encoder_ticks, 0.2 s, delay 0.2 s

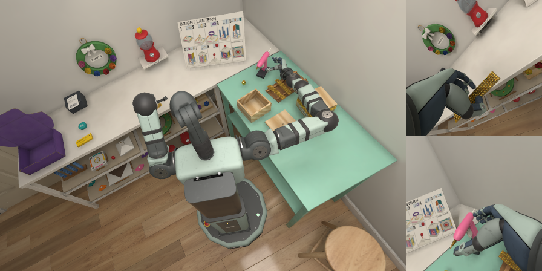R joints 151 86 20 101 6 3 -9, 584 -416 176, 64 69 -34, 74 -68 0, 76, tips 13 -5 104, 18 83 105, 3 84 105, -10 84 102. L joints 158 -8 -11 123 6 -2 27, 489 292 141, 2 1 -100, -85 -53 -2, 11, tips 14 -22 91, 15 -55 92, 5 -37 57, -8 -32 50. Torso joints 657. Base. Camera -339 -108 1173, 49 11 -86, -13 -97 -20
3761,3025,2275,3194,2114,2085,1942,76,13,-5,104,18,83,105,3,84,105,-10,84,102,3845,1953,1926,3449,2114,2025,2353,11,14,-22,91,15,-55,92,5,-37,57,-8,-32,50,657,0,0,2048

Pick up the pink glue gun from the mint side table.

3761,3025,2275,3193,2114,2084,1941,76,13,-5,104,18,83,106,3,83,105,-11,85,102,3844,1953,1927,3449,2114,2025,2354,0,14,-25,89,15,-50,90,5,-37,57,-8,-32,50,657,0,-1,2065
